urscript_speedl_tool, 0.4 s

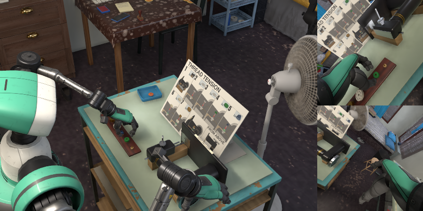R 122 872 613, 0 100 0, 87 0 50, 96, tips 15 -12 123, 21 106 124, 4 106 125, -13 107 122, -28 104 102. L -136 1152 1167, 0 100 -1, -98 0 -19, 32, tips 15 -23 125, 24 -70 125, 6 -70 125, -10 -40 66, -22 -39 59. Base. Camera 1222, 0 65 76, 100 0 0

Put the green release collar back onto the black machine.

speedl(in_tool([0.000, 0.000, 0.000, 0.00, 0.00, 0.00]), a=5) # right
rq_move(0) # right
set_thumb([0.000, 0.000, 0.000]) # right
set_index([0.000, 0.000, 0.000]) # right
set_middle([0.000, 0.000, 0.000]) # right
set_ring([0.000, 0.000, 0.000]) # right
set_little([0.000, 0.000, 0.000]) # right
speedl(in_tool([-0.001, 0.001, 0.065, 0.00, 0.00, 0.00]), a=5) # left
rq_move(180) # left
set_thumb([-0.001, -0.012, 0.000]) # left
set_index([0.000, 0.008, -0.002]) # left
set_middle([0.000, 0.008, -0.001]) # left
set_ring([0.000, 0.000, 0.000]) # left
set_little([0.000, 0.000, 0.000]) # left
set_base([0.000, 0.000, 0.000])
